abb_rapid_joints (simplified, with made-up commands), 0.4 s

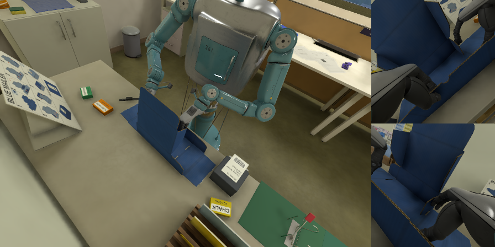R joints 14 37 -42 110 0 -40 58, 470 -135 42, 27 31 -91, 94 10 32, 65, tips 15 6 124, 21 86 126, 4 87 125. L joints 26 20 -56 114 -4 -80 52, 427 52 57, 9 -2 -100, -98 15 -9, 0, tips 15 -35 123, 21 -46 124, 5 -47 123. Torso joints 334. Base. Camera 902 276 728, -58 -27 -77, -56 81 15
T_ROB_R: MoveAbsJ [14.4,37.0,-42.1,110.2,0.1,-39.5,58.2], v10, fine, tool0;
T_ROB_R: g_MoveTo 65.4;
T_ROB_R: Set_thumb [15.2,6.4,124.1];
T_ROB_R: Set_index [21.3,86.5,125.8];
T_ROB_R: Set_middle [4.4,87.2,125.2];
T_ROB_L: MoveAbsJ [25.7,20.2,-55.6,114.1,-4.4,-80.3,51.6], v10, fine, tool0;
T_ROB_L: g_MoveTo 0.0;
T_ROB_L: Set_thumb [14.9,-35.4,122.6];
T_ROB_L: Set_index [20.7,-46.5,124.2];
T_ROB_L: Set_middle [4.8,-47.0,123.3];
Set_torso [334.1];
Set_base [0.0,0.0,0.0];

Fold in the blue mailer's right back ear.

T_ROB_R: MoveAbsJ [18.2,26.1,-43.1,102.0,-6.3,-39.4,57.0], v150, fine, tool0;
T_ROB_R: g_MoveTo 64.9;
T_ROB_R: Set_thumb [15.4,6.2,124.1];
T_ROB_R: Set_index [21.6,85.8,125.0];
T_ROB_R: Set_middle [4.4,87.3,125.2];
T_ROB_L: MoveAbsJ [25.1,20.2,-56.1,112.6,-4.8,-79.0,52.0], v20, fine, tool0;
T_ROB_L: Set_thumb [19.7,-69.3,104.9];
T_ROB_L: Set_index [17.5,-22.4,110.6];
T_ROB_L: Set_middle [5.0,-36.7,117.3];
Set_base [0.2,0.0,0.0];
